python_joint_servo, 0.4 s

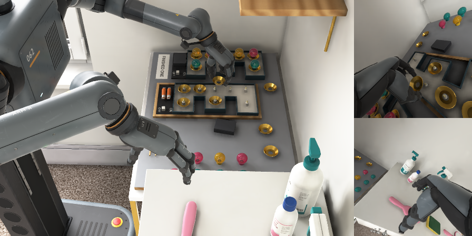R joints 72 111 -58 131 -92 61 -135, 450 -241 1162, -1 -1 -100, 100 1 -1, 96, tips 17 -13 122, 29 106 123, 6 107 125, -18 107 121. L joints -1 58 -14 101 62 -47 -10, 531 395 856, 0 0 -100, -92 40 0, 27, tips 17 -16 124, 26 -74 125, 6 -44 73, -13 -40 65. Torso joints 727. Camera 586 -766 1850, -13 68 -72, 99 15 -3
right.servo_j([1.249, 1.936, -1.017, 2.281, -1.609, 1.072, -2.350])
right.gripper.move(0.096)
right.move_thumb(0.017, -0.013, 0.122)
right.move_index(0.029, 0.106, 0.123)
right.move_middle(0.006, 0.107, 0.125)
right.move_ring(-0.018, 0.107, 0.121)
left.servo_j([-0.016, 1.015, -0.238, 1.761, 1.081, -0.816, -0.172])
left.gripper.move(0.027)
left.move_thumb(0.017, -0.016, 0.124)
left.move_index(0.026, -0.074, 0.125)
left.move_middle(0.006, -0.044, 0.073)
left.move_ring(-0.013, -0.040, 0.065)
torso.move(0.727)

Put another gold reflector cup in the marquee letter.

right.servo_j([1.249, 1.938, -1.017, 2.281, -1.608, 1.071, -2.350])
right.move_index(0.029, 0.106, 0.124)
left.servo_j([-0.026, 1.013, -0.242, 1.779, 1.058, -0.819, -0.152])
left.gripper.move(0.025)
left.move_thumb(0.017, -0.017, 0.124)
left.move_middle(0.006, -0.044, 0.074)
left.move_ring(-0.013, -0.040, 0.066)
